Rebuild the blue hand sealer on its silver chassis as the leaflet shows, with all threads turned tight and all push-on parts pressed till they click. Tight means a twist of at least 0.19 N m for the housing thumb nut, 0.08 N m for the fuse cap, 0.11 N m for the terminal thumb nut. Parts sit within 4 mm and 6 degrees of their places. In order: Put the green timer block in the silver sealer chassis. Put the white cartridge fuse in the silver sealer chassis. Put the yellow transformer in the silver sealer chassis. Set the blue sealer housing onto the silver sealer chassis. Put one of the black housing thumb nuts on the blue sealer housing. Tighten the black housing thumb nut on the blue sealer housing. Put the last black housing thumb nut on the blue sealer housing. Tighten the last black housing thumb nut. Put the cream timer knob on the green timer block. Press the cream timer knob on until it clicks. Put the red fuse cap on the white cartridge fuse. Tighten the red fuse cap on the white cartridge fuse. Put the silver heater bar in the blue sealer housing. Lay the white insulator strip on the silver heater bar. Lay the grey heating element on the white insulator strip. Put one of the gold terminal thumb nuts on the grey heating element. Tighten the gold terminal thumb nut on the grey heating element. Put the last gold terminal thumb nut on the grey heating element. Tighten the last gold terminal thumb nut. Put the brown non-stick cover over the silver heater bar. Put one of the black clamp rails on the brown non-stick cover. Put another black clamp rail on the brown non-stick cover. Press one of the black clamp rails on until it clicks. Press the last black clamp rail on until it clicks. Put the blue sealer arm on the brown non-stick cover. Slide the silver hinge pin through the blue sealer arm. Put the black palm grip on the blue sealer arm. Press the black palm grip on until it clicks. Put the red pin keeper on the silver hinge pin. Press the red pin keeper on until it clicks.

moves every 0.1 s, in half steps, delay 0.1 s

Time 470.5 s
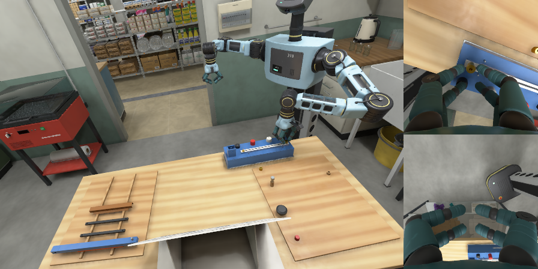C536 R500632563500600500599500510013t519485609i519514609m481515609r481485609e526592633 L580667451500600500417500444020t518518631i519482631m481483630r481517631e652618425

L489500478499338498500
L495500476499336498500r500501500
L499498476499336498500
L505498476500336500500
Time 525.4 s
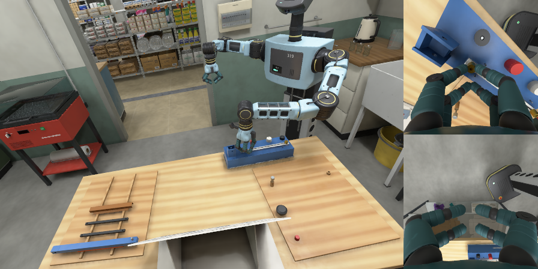C536 R500632563500600500599500510013t519485609i519514609m481515609r481485609e526592633 L532667437501600499571500571010t519514630i519488631m481495630r481506630e608613433

L504500502500494500500t500493498i500512495m500510495r500490495
L505500504500482500500t500498499i500504498m500503498r500496498
L507500510500442500500t500501500i500499500m500499500r500501500
L511498514500398500500t500503500i500497500m500497500r500503500
L510498520501364502500t500505500i500496500m500496500r500505500
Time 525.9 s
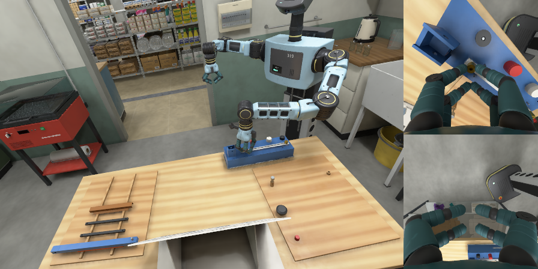C536 R500632563500600500599500510013t519485609i519514609m481515609r481485609e526592633 L532667437501600499564500577012t519514630i519487631m481494630r481507630e608614433

L508498521501348502500m500496500
L505498524501342502500t500501500
L501498524500340500500m500493500r500507500e494526515
L492498523500338500500i500499500m500493501r500507501
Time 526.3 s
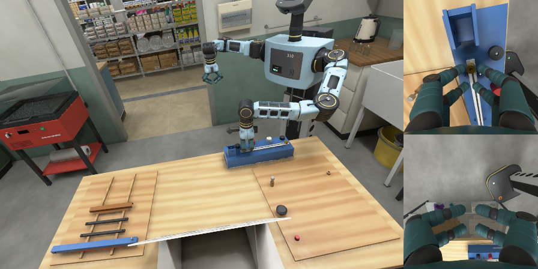C536 R500632563500600500599500510013t519485609i519514609m481515609r481485609e526592633 L533666441500600500494500600020t519519630i519483631m481490630r481511630e609616434

L490498520500346500500i500499500m500494501
L491498514500386500500t500500501m500496501
hold
Lr500501500
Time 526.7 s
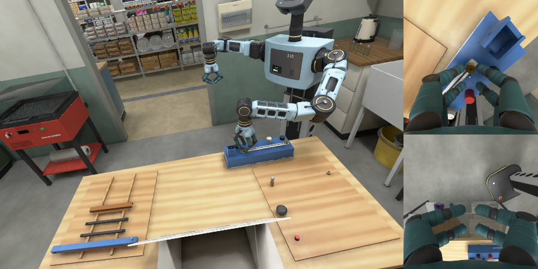C536 R500632563500600500599500510013t519485609i519514609m481515609r481485609e526592633 L531666444500600501423500564020t519518631i519482631m481483631r481517631e608620436

hold
hold
hold
L503500500498500501500t500495500i500505500m500505500r500495500
L504500499498508501500
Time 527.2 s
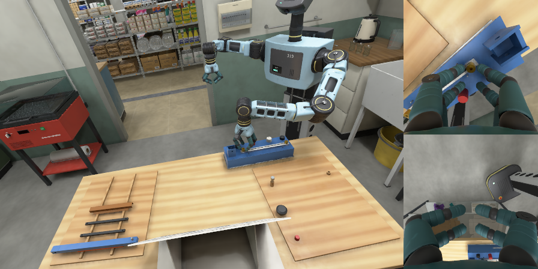C536 R500632563500600500599500510013t519485609i519514609m481515609r481485609e526592633 L531666444500600501416500555020t519518631i519482631m481482631r481518631e607620437

L511500494498550501500
L514498489498598501500t499496498i500504498m500505498r500496498
L516498481501636502500t499493497i500510496m500509496r500491496
L514498475501656502500t500491496i500513495m500512495r500488495
